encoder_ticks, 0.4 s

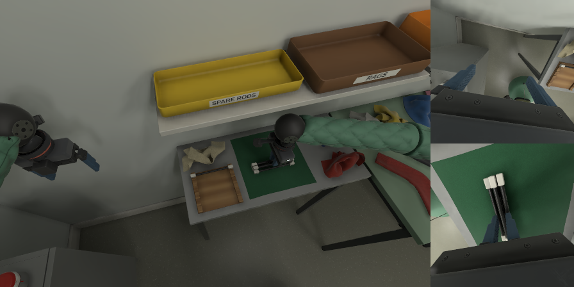R joints 88 37 -86 109 89 -93 -19, 718 -68 46, 0 0 -100, 100 3 0, 16. L joints 129 69 -118 96 104 -98 25, 728 562 239, 0 0 -100, 0 -100 0, 110. Torso joints 458. Base. Camera 417 211 748, 52 -9 -85, -21 -98 -3
3048,2465,1070,3293,3062,991,1833,16,3518,2832,711,3143,3232,937,2332,110,458,0,0,2048

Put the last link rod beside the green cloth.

3051,2436,1075,3280,3065,984,1849,16,3518,2832,711,3142,3232,937,2332,110,458,0,0,2048
